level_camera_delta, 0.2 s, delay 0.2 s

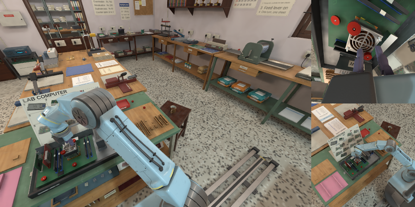R -450 569 385, -1 100 0, -93 -1 37, 27. Base. Camera 668, 0 62 79, 100 0 0

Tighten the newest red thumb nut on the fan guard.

R509501514500500500500 B500500500
